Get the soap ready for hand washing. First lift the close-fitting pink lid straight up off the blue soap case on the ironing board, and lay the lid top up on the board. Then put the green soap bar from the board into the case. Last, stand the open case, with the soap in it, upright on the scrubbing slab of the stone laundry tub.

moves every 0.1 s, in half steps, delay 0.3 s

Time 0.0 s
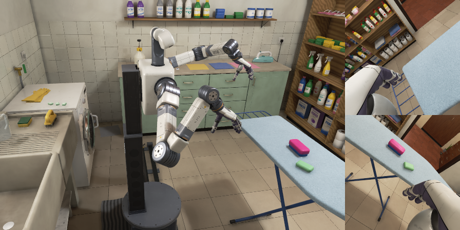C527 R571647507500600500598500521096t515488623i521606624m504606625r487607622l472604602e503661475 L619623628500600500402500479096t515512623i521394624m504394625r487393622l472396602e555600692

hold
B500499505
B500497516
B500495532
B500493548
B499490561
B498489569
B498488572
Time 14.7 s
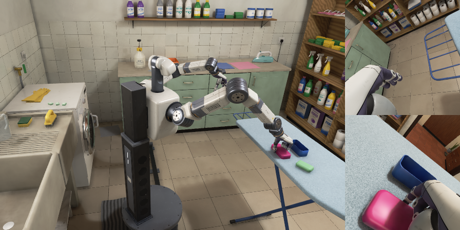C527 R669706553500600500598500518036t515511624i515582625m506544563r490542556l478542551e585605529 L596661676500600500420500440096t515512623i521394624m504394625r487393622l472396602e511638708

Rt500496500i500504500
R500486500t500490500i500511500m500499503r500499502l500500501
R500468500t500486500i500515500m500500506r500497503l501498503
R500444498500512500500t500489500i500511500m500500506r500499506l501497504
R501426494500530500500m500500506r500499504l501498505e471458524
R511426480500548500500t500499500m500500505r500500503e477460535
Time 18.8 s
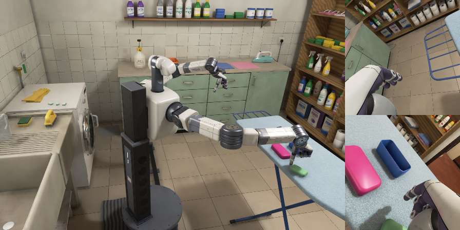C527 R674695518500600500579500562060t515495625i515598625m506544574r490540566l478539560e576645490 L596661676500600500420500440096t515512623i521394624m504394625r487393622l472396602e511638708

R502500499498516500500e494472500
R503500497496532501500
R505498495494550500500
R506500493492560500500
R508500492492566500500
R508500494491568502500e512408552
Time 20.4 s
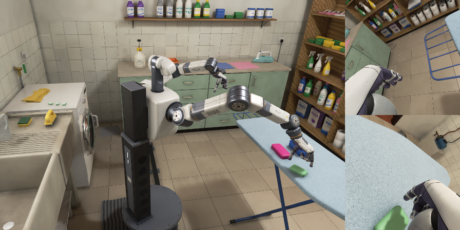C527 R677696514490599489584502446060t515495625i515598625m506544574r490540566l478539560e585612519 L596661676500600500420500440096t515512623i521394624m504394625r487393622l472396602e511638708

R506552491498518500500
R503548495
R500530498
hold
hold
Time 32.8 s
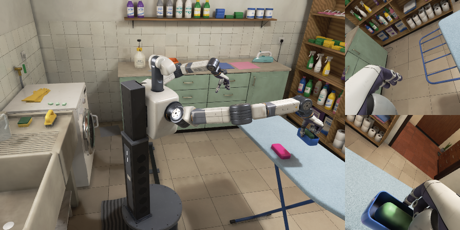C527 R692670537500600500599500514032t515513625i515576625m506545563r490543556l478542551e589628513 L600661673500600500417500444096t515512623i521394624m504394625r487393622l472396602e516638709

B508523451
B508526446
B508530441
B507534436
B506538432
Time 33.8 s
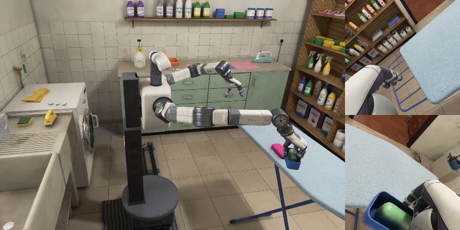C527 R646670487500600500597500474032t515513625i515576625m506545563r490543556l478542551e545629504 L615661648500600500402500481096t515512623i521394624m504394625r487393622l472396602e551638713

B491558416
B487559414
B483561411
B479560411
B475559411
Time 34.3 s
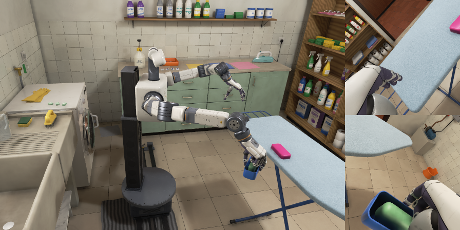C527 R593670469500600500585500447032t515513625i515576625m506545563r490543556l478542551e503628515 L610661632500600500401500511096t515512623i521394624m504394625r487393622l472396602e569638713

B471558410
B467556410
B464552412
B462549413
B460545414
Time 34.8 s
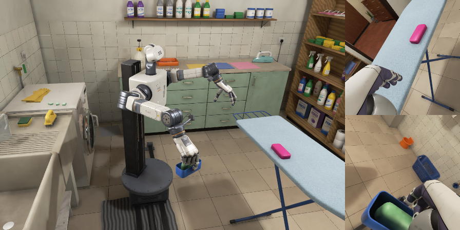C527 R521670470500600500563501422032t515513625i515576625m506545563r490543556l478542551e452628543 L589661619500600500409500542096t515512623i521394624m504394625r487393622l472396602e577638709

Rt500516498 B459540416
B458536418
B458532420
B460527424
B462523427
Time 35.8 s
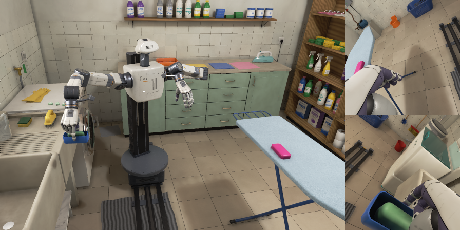C527 R381670526500600500510500400032t514513625i515576625m506545563r490543556l478542551e364628626 L520661612500600500448500585096t515512623i521394624m504394625r487393622l472396602e561638694

B477506452
B480504457
B483503463
B486502468
B489501474
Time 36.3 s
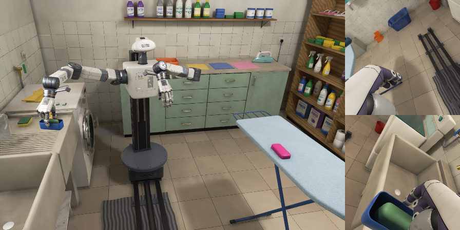C527 R337670557500600500490500400032t514513625i515576625m506545563r490543556l478542551e340628661 L491661614500600500465500594096t515512623i521394624m504394625r487393622l472396602e547638687

B492501480
B494501486
B496500491
hold
hold
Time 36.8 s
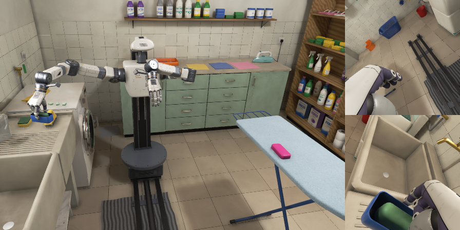C527 R317670575500600500480500402032t514513625i515576625m506545563r490543556l478542551e329628679 L476661617500600500475500597096t515512623i521394624m504394625r487393622l472396602e538638683

hold
hold
hold
hold
R488518505
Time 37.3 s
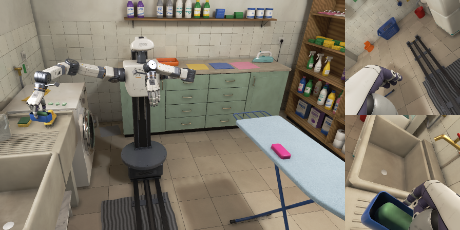C527 R315670577500600501479501402032t514513625i515576625m506545563r490543556l478542551e328628682 L474661617500600500476500597096t515512623i521394624m504394625r487393622l472396602e536638682

R475540508
R459568514
R452584517
R450600518
R457606516498500500500
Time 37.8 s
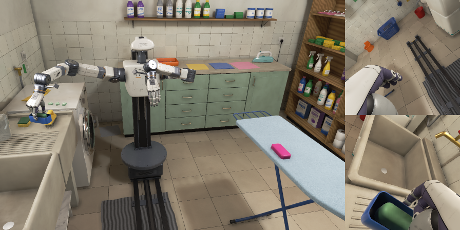C527 R313674578500600501479501402032t514513625i515576625m506545563r490543556l478542551e327630683 L474661617500600500476500597096t515512623i521394624m504394625r487393622l472396602e536638682

R470604511
R484594506
R493572502
R498552500
R500524500
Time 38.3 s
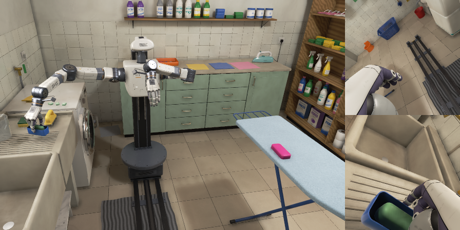C527 R303698581500600500479500402032t514513625i515576625m506545563r490543556l478542551e321640686 L474661617500600500476500597096t515512623i521394624m504394625r487393622l472396602e536638682

hold
R500498500
hold
hold
R502502500
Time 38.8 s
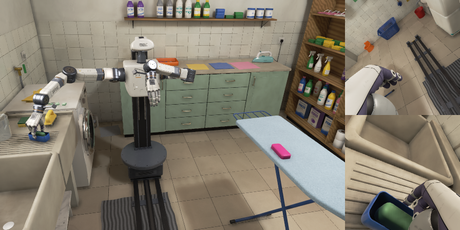C527 R302708582500600500479500402032t514513625i515576625m506545563r490543556l478542551e321644685 L474661617500600500476500597096t515512623i521394624m504394625r487393622l472396602e536638682

R502506500
R500510500
R500512500
R500512500
R500498500
Rt502516498i502485498
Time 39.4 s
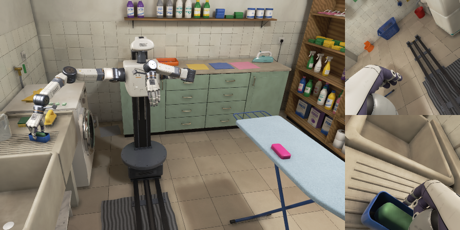C527 R302709581500600500479500402032t514513625i515576625m506545563r490543556l478542551e321644684 L474661617500600500476500597096t515512623i521394624m504394625r487393622l472396602e536638682

hold
hold
hold
hold
Rt501514498i501487498
R500498500t501506499i501495499
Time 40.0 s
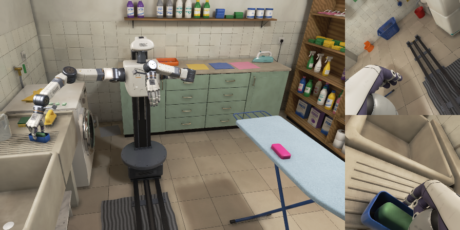C527 R302709581500600500479500402032t514514625i515576626m506545563r490543556l478542551e321644684 L474661617500600500476500597096t515512623i521394624m504394625r487393622l472396602e536638682

Rt500499500i500501500
R500492500t500497500i500503500
R500476500t500495500i500504500
R500456500t500486500i500515500m500499504r500498504l501498502
R501434502t500490500i500513500m500499506l500499502
R505416505t500494500m500500506r500498507l501498505
R511402515m500500506r500500504l500499503
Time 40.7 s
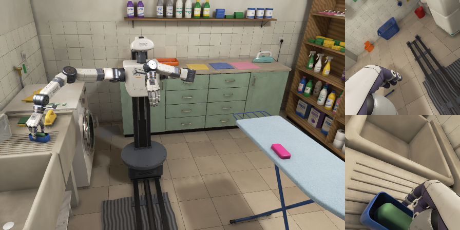C527 R302707581500600500479500402036t515511624i515580626m506545563r490543556l478542551e321643685 L474661617500600500476500597096t515512623i521394624m504394625r487393622l472396602e536638682

R516398525t500501500m500500506r500500504l501498504
R519406538
R522414543i500499500r500500502l501499502
R523432541r500500502l500500502
R519448532
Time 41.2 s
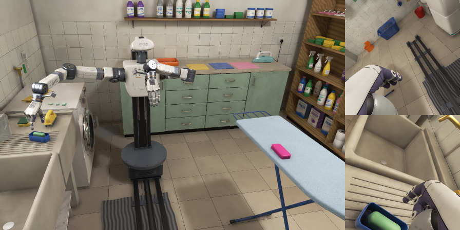C527 R304687584500600500479500402052t514501625i515592626m506544572r490541563l479539556e320638689 L474661617500600500476500597096t515512623i521394624m504394625r487393622l472396602e536638682

R512470517r500499501
hold
hold
R500502500
hold
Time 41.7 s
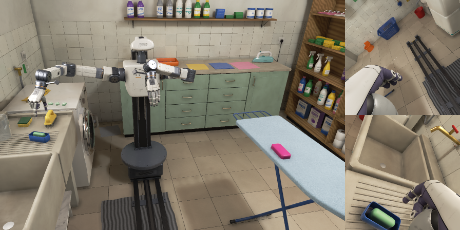C527 R308672592500600499479499402051t514502624i515592626m506544574r490541565l479538559e316637697 L474661617500600500476500597096t515512623i521394624m504394625r487393622l472396602e536638682

hold
hold
hold
hold
hold
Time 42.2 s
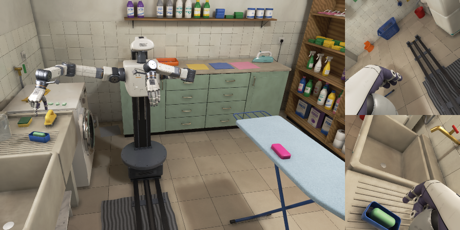C527 R309672592500600500479500402051t514502624i515592626m506544574r490540566l479539559e316637697 L474661617500600500476500597096t515512623i521394624m504394625r487393622l472396602e536638682

hold
hold
hold
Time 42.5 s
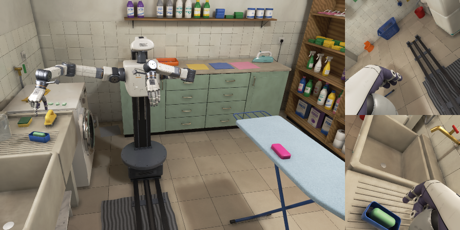C527 R309672592500600500479500402051t514502624i515592626m506544574r490540566l479539559e316637697 L474661617500600500476500597096t515512623i521394624m504394625r487393622l472396602e536638682

hold
hold
hold
hold
hold
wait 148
done
